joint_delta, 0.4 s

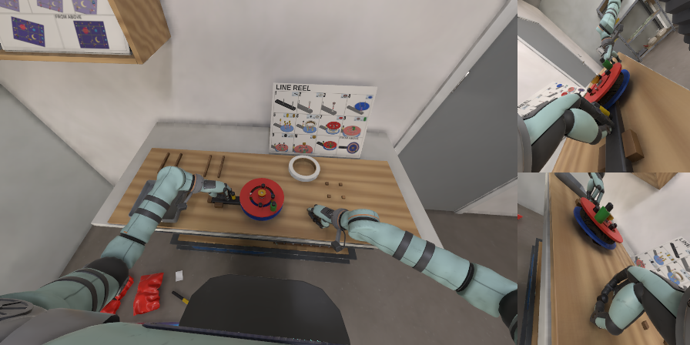R joints 20 51 -53 107 41 -40 30, 391 -168 11, 8 7 -99, 76 65 10, 5, tips 15 26 90, 15 50 92, 5 38 53. L joints 17 24 -11 83 100 -83 -47, 442 162 40, 8 -28 -96, -25 93 -29, 0, tips 12 -40 102, 18 -43 106, 3 -42 104. Torso joints 316. Base. Camera 93 6 658, 61 6 -79, 8 -100 -1

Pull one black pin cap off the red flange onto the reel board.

R526540508561552453523505t500497500i500504499m500499503 L501490498475492505482500t501496499i499508497m500504499 T499 B500500500
